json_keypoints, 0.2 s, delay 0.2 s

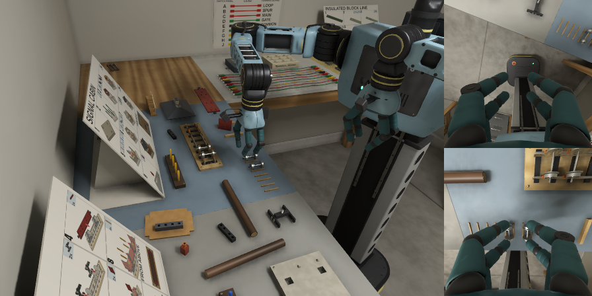R 425 -206 72, 2 2 -100, -31 -95 -2, 26, tips 19 -21 131, 19 21 131, -19 21 131, -19 -22 131. L 317 69 211, -1 0 -100, 0 -100 0, 30, tips 19 23 131, 19 -23 131, -19 -23 131, -19 23 131. Base. Camera 964 313 588, -53 -62 -58, -78 62 4
{"right": {"points": [422.7, -208.1, 192.0, 431.8, -184.4, 72.5, 417.3, -228.1, 71.5], "thumb": [18.9, -20.9, 130.6], "index": [18.6, 21.3, 130.7], "middle": [-18.6, 21.2, 130.6], "ring": [-18.6, -21.5, 130.9]}, "left": {"points": [318.1, 68.1, 330.7, 317.2, 43.6, 210.7, 317.2, 93.4, 210.8], "thumb": [18.6, 23.1, 131.0], "index": [18.6, -22.9, 131.2], "middle": [-18.6, -22.9, 131.2], "ring": [-18.6, 22.9, 131.2]}, "base": [0.0, 0.0, 0.000]}

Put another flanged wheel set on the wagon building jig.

{"right": {"points": [406.1, -177.2, 163.8, 413.7, -155.1, 43.9, 399.3, -198.5, 43.8], "thumb": [18.9, -20.2, 130.5], "index": [18.6, 21.4, 130.4], "middle": [-18.6, 20.5, 130.4], "ring": [-18.6, -21.8, 130.9]}, "left": {"points": [318.1, 68.4, 330.7, 317.3, 43.6, 210.6, 317.3, 93.8, 210.7], "thumb": [18.6, 22.6, 131.1], "index": [18.6, -23.3, 131.3], "middle": [-18.6, -23.3, 131.3], "ring": [-18.6, 23.3, 131.3]}, "base": [-0.1, 0.0, 0.000]}
